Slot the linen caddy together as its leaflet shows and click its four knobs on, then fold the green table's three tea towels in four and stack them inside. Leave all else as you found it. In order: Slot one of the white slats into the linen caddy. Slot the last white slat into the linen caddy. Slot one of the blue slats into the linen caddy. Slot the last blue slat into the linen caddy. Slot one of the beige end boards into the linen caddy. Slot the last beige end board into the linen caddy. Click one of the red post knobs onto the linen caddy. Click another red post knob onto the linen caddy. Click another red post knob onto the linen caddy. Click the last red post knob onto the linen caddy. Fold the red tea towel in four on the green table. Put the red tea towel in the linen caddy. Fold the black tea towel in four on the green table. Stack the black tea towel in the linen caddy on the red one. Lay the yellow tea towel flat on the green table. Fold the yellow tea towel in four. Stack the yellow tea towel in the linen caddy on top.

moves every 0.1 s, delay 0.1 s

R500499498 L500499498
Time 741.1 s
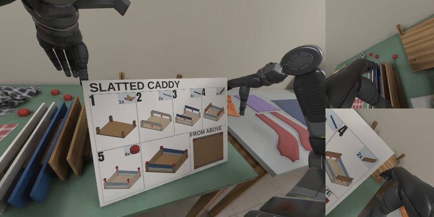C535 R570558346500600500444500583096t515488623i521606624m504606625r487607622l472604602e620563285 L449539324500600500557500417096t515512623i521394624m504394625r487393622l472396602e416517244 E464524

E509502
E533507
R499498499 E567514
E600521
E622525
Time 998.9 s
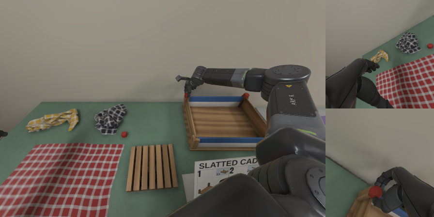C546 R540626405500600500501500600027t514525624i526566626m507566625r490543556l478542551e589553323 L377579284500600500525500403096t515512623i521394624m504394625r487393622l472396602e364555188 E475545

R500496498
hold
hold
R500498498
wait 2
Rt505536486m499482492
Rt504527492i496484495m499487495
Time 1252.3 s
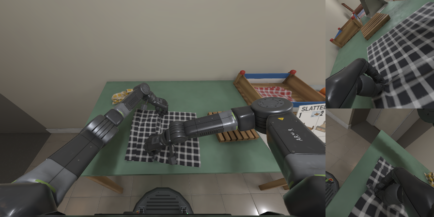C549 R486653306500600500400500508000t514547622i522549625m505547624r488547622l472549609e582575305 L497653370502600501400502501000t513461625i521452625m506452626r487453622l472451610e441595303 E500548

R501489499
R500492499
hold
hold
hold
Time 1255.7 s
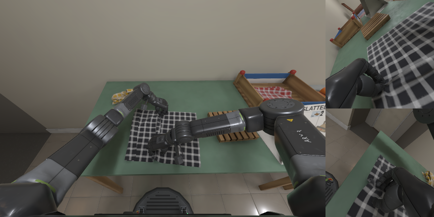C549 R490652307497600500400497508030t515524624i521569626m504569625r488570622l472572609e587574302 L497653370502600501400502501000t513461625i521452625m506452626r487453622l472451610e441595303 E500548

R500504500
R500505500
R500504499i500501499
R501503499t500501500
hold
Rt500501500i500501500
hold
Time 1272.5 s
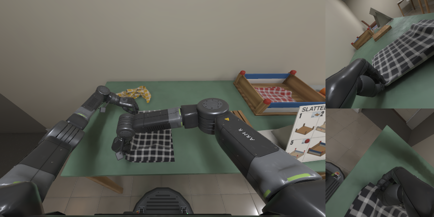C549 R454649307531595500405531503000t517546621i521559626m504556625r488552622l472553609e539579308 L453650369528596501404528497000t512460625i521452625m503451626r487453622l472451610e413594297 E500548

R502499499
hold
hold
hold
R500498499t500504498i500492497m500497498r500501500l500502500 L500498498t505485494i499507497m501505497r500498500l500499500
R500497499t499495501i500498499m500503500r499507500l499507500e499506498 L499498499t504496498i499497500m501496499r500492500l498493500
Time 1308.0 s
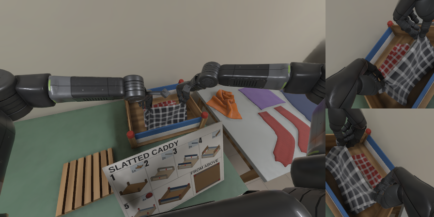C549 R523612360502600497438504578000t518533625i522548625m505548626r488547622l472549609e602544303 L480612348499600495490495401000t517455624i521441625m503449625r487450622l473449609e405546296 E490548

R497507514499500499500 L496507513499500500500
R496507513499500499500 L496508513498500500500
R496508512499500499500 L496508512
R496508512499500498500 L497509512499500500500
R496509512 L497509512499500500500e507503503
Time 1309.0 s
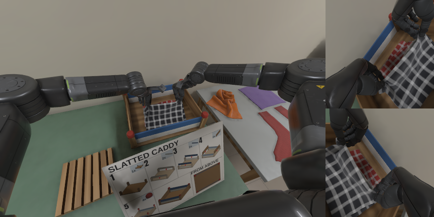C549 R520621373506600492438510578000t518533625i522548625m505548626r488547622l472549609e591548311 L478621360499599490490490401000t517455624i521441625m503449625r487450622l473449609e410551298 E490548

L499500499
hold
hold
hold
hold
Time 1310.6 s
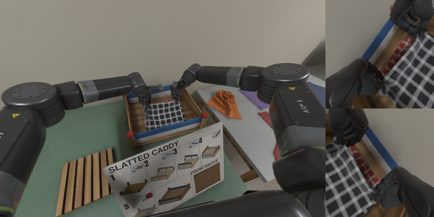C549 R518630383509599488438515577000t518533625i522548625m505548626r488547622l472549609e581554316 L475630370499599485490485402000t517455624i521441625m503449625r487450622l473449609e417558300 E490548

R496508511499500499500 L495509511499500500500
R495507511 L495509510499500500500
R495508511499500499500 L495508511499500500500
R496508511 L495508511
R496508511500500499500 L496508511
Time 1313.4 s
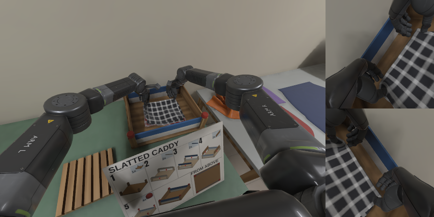C549 R514639397511598486439518577025t515527624i521567626m504566625r487567622l472569609e562565320 L471640383498598482490482402026t515474624i521433625m504433625r487433622l472431609e430568302 E490548

hold
Rl500501500
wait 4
R499499498 L499498498
hold
L499498498
hold
hold
R500493498501500501500 L499493498501500500500
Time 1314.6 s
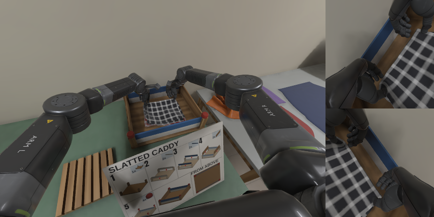C549 R514640396511598486439518577027t515526625i521568625m504567626r487568621l472570609e562565320 L471640383498598482490482402027t515474624i521433625m504432625r487432622l473430609e430568302 E490548

R500488499m500501500r500501500 L499487499502500500500i500499500r500499500
R500481499502500502500e506488501 L498480499503500500500
R499477498503500502500t500499500i500501501r500501500l500501500 L498475498503500500500t500501500m500499500r500498500l500499500e490483500
R501471498503501502500m500501500 L496469497503500500500i500499500
R500470496503500502500t500498500i500502500m500502500r500502500l500502500 L496467495504500499500t500502500i500498500m500498500l500498500
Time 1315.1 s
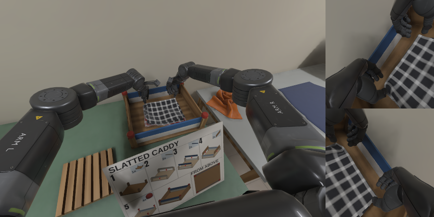C549 R514632397508599490438513578028t515526625i521568626m504568626r487569621l472570609e566560320 L471631383498599487490487401028t515474624i521432625m504432625r487431622l473430609e426563302 E490548

R502470492503500502500 L492469492503500499500r500499500
R502471488502501502500l500502500 L488470490503501500500t500502500m500498500r500498500l500498500
R504472485502501502500t500499500 L486471487503501500500i500499500r500499500
R504474482502500502500t500498500i500501500m500501500r500501500l500502500 L484473485503500499500t500502500i500499500m500498500r500498500l500498500
R505476480502500502500 L481476483502500499500i500499500e474483489
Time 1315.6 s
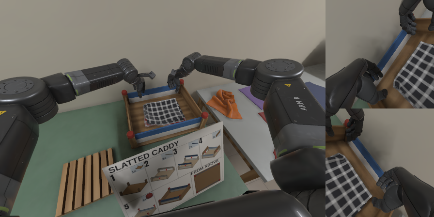C549 R515618393505600494439508579031t515524625i521570625m504570626r487571621l472572609e577551318 L467617380499600493489493401032t515476624i521430625m504430625r487429622l473427609e414553299 E490548

R506478478502501502500t500498500i500502500m500502500r500502500l500502500e522484490 L479479482502501500500t500502500i500498500m500498500r500498500l500498500
R507480476e522483488 L477483481502501500500
R506481475501501501500t500498500i500502500m500502500r500502500 L475487481502502499500t500502500
R505485474501501501500l500501500 L473492481i500499500
R504485473i500501500l500501500 L472492482501502500500i500499500m500499500r500499500l500499500
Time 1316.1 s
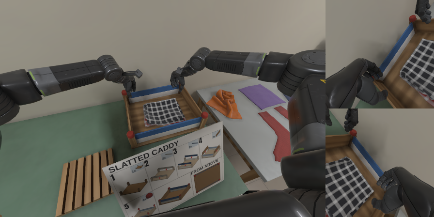C549 R518608382502600498440503580036t515522625i521572625m504572626r487573621l472575609e589543312 L456608372500600497488497401036t515479624i521428625m504427625r487427622l472425609e398546292 E490548

R503487471500501500500 L472493482
R502488471500501500500t500499500i500501500m500501500r500501500l500502500 L472494482500502500500t500501500i500499500m500499500r500498500l500498500
R502489471500501500500l500501500e515492488 L472495482m500499500
R501491470500501501500t500498500i500501500m500502500r500502500l500501500e514492488 L472496482501502500500t500502500i500499500m500499500
R500492470501501501500i500501500l500501500 L472497482m500499500
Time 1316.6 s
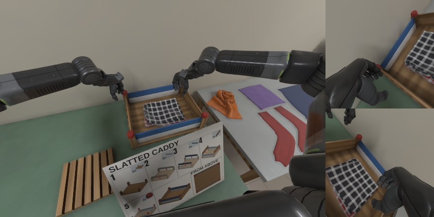C549 R520601366501600499442501581039t515520625i521574625m504574626r487574621l472576609e599539305 L439604362500600499485499401039t515480624i521426625m504426625r487425622l472423609e384545281 E490548

R500494470i500501500 L472497483i500499500m500499500l500499500
R501495472500501500500 L474497485500501500500
R501497475 L477498487e486500481
R500498480500501500500 L481499489500501500500e489498484
R500499485 L487499492
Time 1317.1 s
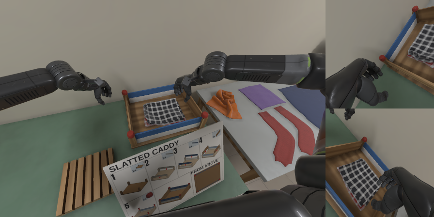C549 R520598352500600500443500582041t515519625i521575625m504575626r487576621l472577609e605538300 L426603355500600500483500402041t515481624i521425625m504425625r487425622l472423609e374546270 E490548

R500499492 L494499495
hold
L500499499
hold
hold
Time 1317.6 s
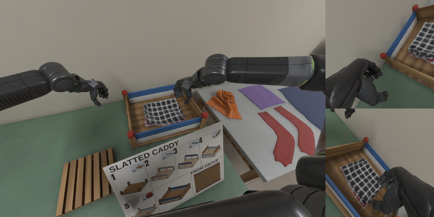C549 R520599350500600500443500582041t515519625i521575625m504575626r487576621l472577609e606538299 L423604354500600500482500402041t515481624i521425625m504425625r487425622l472422609e372546267 E490548

hold
R501499499
hold
L501499500
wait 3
B500501500
B499505501
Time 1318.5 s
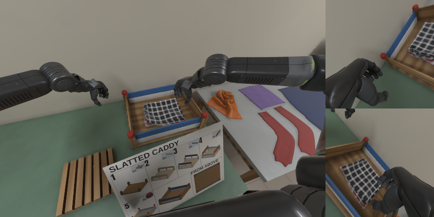C549 R521599350500600500443500582041t515519625i521575625m504575626r487576621l472577609e607538299 L423604354500600500482500402041t515481624i521425625m504425625r487425622l472422609e372546267 E490548

B497511501
B495517502
B494522503
L496499497501500499500 B493528503
B492533504
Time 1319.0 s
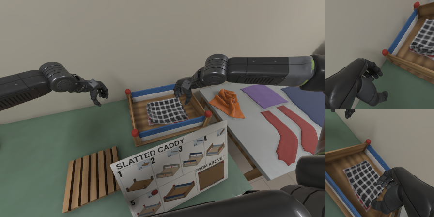C549 R520599349500600500443500582041t515519625i521575625m504575626r487576621l472577609e606538299 L423604353499600500482500402041t515481624i521425625m504425625r487425622l472422609e371546266 E490548

B490537504
B489542505
B488548505
B487550506
B485554507
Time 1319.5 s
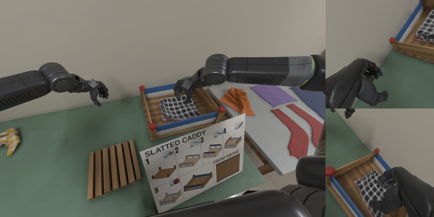C549 R520599350500600500443500582041t515519625i521575625m504575626r487576621l472577609e606538298 L423604354500600500482500402041t515481624i521425625m504425625r487425622l472422609e371546266 E490548

B484558507
B484560507
B484563508
R499499499 B483565508
B483566508
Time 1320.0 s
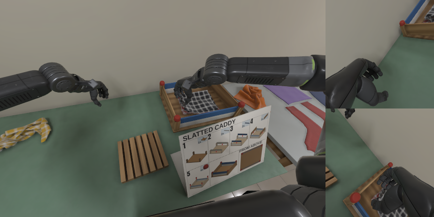C549 R520599350500600500443500582041t515519625i521575625m504575626r487576621l472577609e606538299 L423604354500600500482500402041t515481624i521425625m504425625r487425622l472422609e371546266 E490548

B482566508
B482568508
B482566508
B482568508
B483566508
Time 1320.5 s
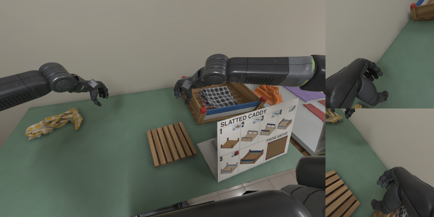C549 R521599350500600500443500582041t515519625i521575625m504575626r487576621l472577609e607538299 L423604354500600500482500402041t515481624i521425625m504425625r487425622l472422609e372546266 E490548

B484563507
B484562507
B484559507
B485556507
B486554506
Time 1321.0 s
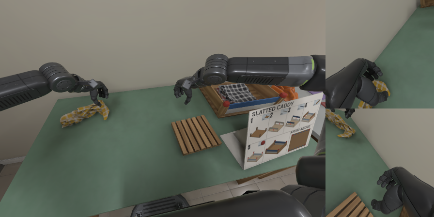C549 R521599350500600500443500582041t515519625i521575625m504575626r487576621l472577609e607538299 L424604354500600500482500402041t515481624i521425625m504425625r487425622l472422609e372546266 E490548

B487549506
B488545506
B490540505
B491536504
B492532503
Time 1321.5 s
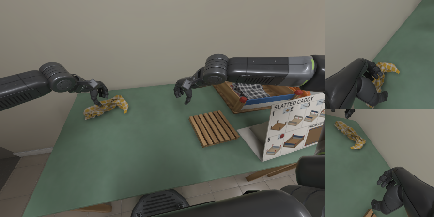C549 R521599350500600500443500582041t515519625i521575625m504575626r487576621l472577609e606538299 L424604354500600500482500402041t515481624i521425625m504425625r487425622l472422609e371546266 E490548

B493526503
B494520503
B496515502
B498510501
hold
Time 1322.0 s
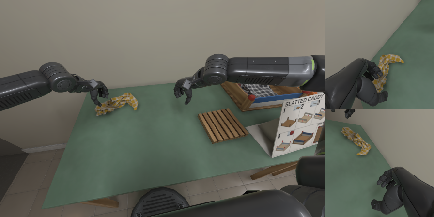C549 R521599350500600500443500582041t515519625i521575625m504575626r487576621l472577609e608538299 L424604354500600500482500402041t515481624i521425625m504425625r487425622l472422609e373546267 E490548

hold
hold
hold
hold
hold
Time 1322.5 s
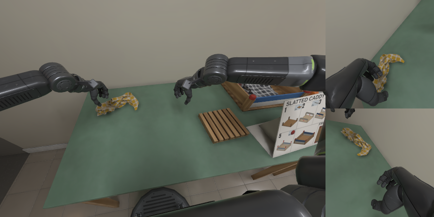C549 R521599350500600500443500582041t515519625i521575625m504575626r487576621l472577609e606538299 L423604354500600500482500402041t515481624i521425625m504425625r487425622l472422609e372546266 E490548

hold
hold
hold
hold
hold
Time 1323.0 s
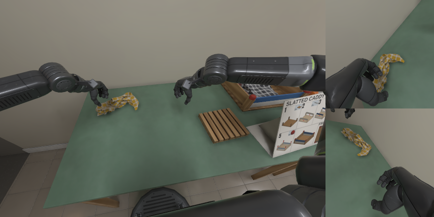C549 R521599350500600500443500582041t515519625i521575625m504575626r487576621l472577609e607538299 L423604354500600500482500402041t515481624i521425625m504425625r487425622l472422609e372546266 E490548

E508498
E531492
E559484
E578479
E577479
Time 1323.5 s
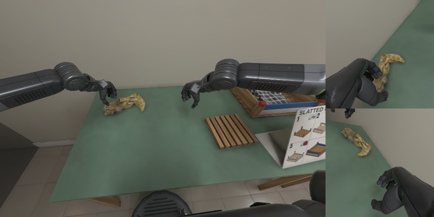C547 R533599346500600500452500588041t515519625i521575625m504575626r487576621l472577609e613539287 L437604360500600500472500404041t515481624i521425625m504425625r487425622l472422609e377547279 E496546

E554485
hold
hold
hold
hold
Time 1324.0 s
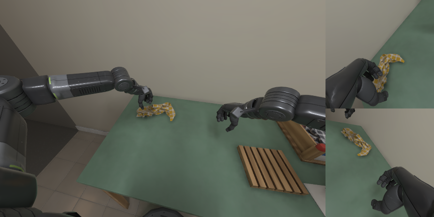C543 R564601331500600500478500598041t515519625i521575625m504575626r487576621l472577609e625540252 L476606371500600500447500415041t515481624i521425625m504425625r487425622l472422609e395548309 E512542

hold
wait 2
B507500499
B520500496
B532500493
B538500492
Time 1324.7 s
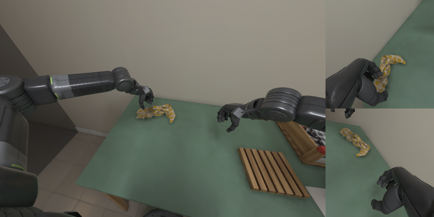C542 R565600332500600501478499598041t515519625i521575625m504575626r487576621l472577609e626541253 L476605372500600501446501416041t515481624i521425625m504425625r487425622l472422609e396549310 E512542

B535500493
B523500496
hold
hold
hold
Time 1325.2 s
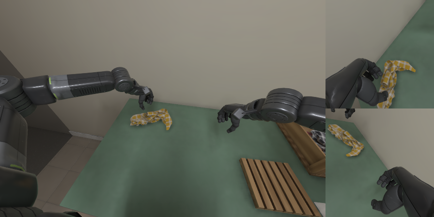C543 R564602329500600499478501598041t515519625i521575625m504575626r487576621l472577609e625540247 L476607369500600500446500416041t515481624i521425625m504425625r487425622l472422609e394548306 E512542

hold
hold
hold
hold
hold
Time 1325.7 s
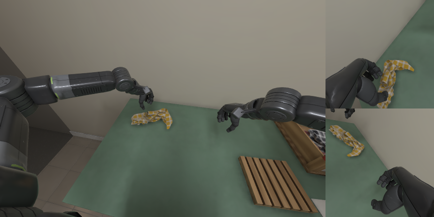C543 R565601331500600500478500598041t515519625i521575625m504575626r487576621l472577609e625540251 L476606371500600500446500416041t515481624i521425625m504425625r487425622l472422609e396548309 E512542

hold
hold
L505500498500503500500r500499500
L512503500500506500500
L518506500500509500500
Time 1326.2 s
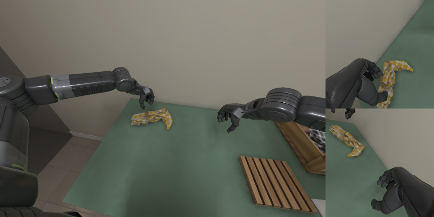C543 R565601331500600500478500598041t515519625i521575625m504575626r487576621l472577609e626540252 L478606371500600500444500417041t515481624i521425625m504425625r487424622l472422609e396548310 E512542

L522507498500512500500t500501500i500499500m500499500
L525511497500514500500
L526514498500516500500
L525517499500516500500
L524519500501516500500l500499500
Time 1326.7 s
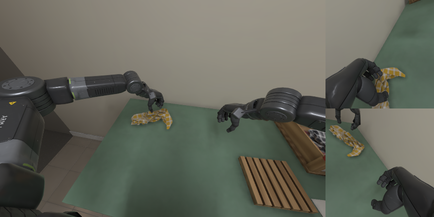C543 R565601331500600500478500598041t515519625i521575625m504575626r487576621l472577609e625540251 L490613370500600500426499433043t514482624i521424625m504424625r487424622l472422609e404552315 E512542

L522522500501517500500
L519523500500516500500e520515509
L518525500500516499500e520518508
L516526501500516499500r500499500e521521507
L514528502500517500500
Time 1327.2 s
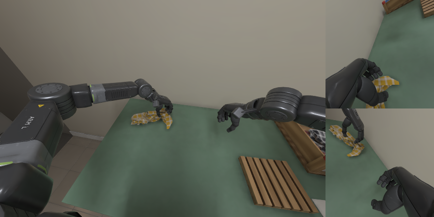C543 R565601331500600500478500598041t515519625i521575625m504575626r487576621l472577609e625540251 L500623371500600500411500455043t514482624i521424625m504424625r487424622l472422609e414559319 E512542

L513528502501516500500
L511531502501515500500
L508530503501513500500
L505525502500510500500
L503518501500506500500
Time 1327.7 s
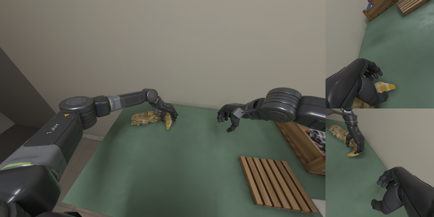C543 R565601331500600500478500598041t515519625i521575625m504575626r487576621l472577609e625540251 L507640372499600500402499482043t514482624i521424625m504424625r487423622l472422609e426573321 E512542

L501509500501503500500
hold
hold
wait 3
L499498500
hold
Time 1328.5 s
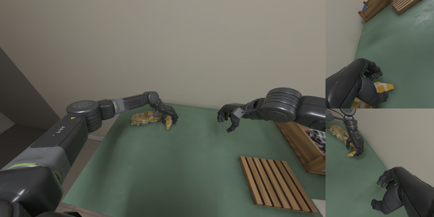C543 R565601331500600500478500598041t515519625i521575625m504575626r487576621l472577609e625540251 L508645373499600500401499488043t514482624i521424625m504424625r487423622l472422609e429577321 E512542

hold
L499499499
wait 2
L499517502500502500500
R499499499 L499531504500504500500
L499526502
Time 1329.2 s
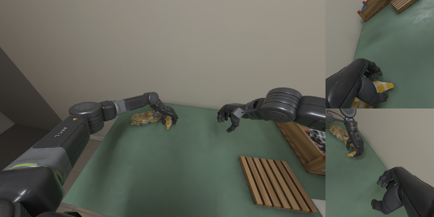C543 R565601331500600500478500598041t515519625i521575625m504575626r487576621l472577609e625540251 L507650374499600500401499489043t514482624i521424625m504424625r487423622l472422609e431578321 E512542

L499507501
hold
hold
hold
L499499499
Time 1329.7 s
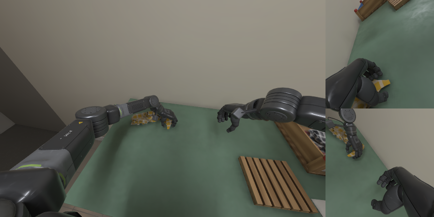C543 R565601331500600500478500598041t515519625i521575625m504575626r487576621l472577609e625540251 L507654374499600500400499491043t514482624i521424625m504424625r487423622l472422609e434583320 E512542

L499501499
L499502499
L499502499
L500502499
L500502499
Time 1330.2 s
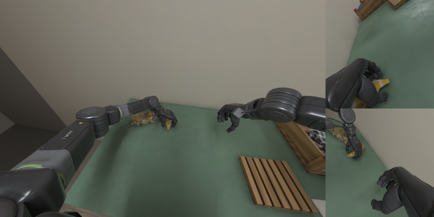C543 R565601331500600500478500598041t515519625i521575625m504575626r487576621l472577609e625540251 L507655374499600500400499491043t514482624i521424625m504424625r487423622l472422609e434583319 E512542

L499502499
L499502499
L499502499
Li500499500
Lm500499500
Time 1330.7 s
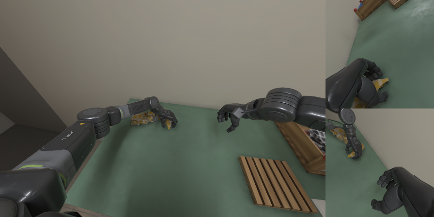C543 R565601331500600500478500598041t515519625i521575625m504575626r487576621l472577609e625540251 L507656374500600500400500491043t514482624i521425625m504424625r487423622l472422609e435584320 E512542

Lt501501500
hold
L498502499500500500500t501498500i500501500m500502500r500504500l500504500
Lt500495500i500504500m500504500r500506500l500507500
hold
Lm500504500r500506500l500506500
Lt500495500i500504500m500504500r500506500l500505500
